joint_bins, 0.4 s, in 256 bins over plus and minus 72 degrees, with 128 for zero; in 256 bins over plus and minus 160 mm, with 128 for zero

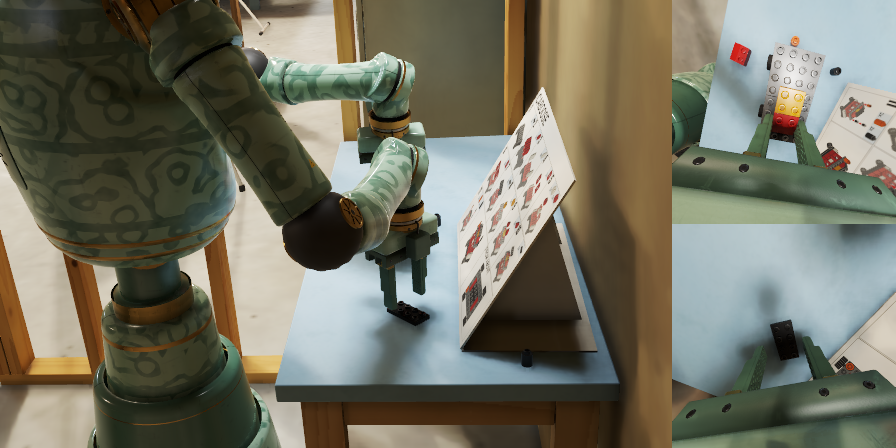R joints 24 31 -53 100 68 -106 -24, 356 -177 779, 0 0 -100, 96 30 0, 51. L joints 45 3 -61 78 76 -126 -9, 439 23 857, 5 12 -99, 94 -35 0, 31. Torso joints 400. Base. Camera -141 -1210 1440, 32 85 -42, 92 -39 -8

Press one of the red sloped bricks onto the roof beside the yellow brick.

128 128 128 128 128 128 128 117 128 128 128 130 130 125 130 1 128 128 128 128
